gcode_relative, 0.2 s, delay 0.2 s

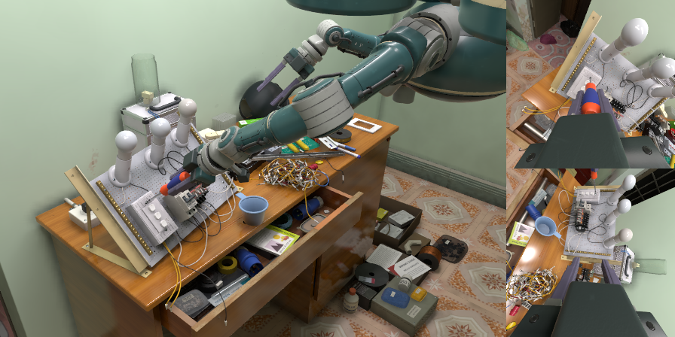R 439 96 431, 44 57 -69, 75 19 63, 42. L 406 468 334, 74 13 -66, 55 -67 49, 25. Camera -317 1025 909, 56 -65 -51, -75 -66 0

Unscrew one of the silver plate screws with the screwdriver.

T2 G91 G1 X0.1 Y0.1 Z0.5 A18.0 B6.3 C-15.8 S0.0
